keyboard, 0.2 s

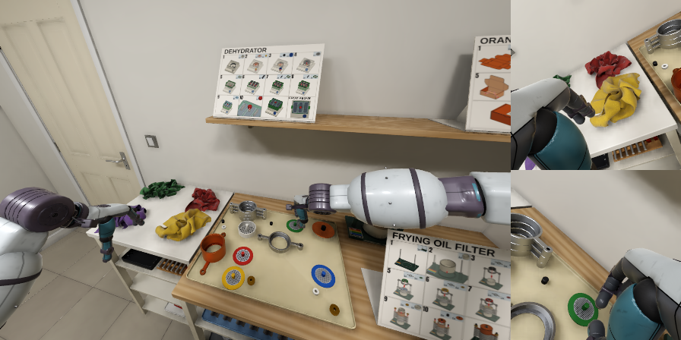R 188 539 553, 0 100 7, 3 -7 100, 8, tips 24 38 134, 26 79 136, 9 54 93. L -443 471 404, 0 100 0, -7 0 -100, 119, tips 21 14 152, 30 -130 154, 6 -130 154. Base. Camera 683, 0 47 88, 100 0 0

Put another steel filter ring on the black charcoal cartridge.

R> a40 f19 s6 q1 x1
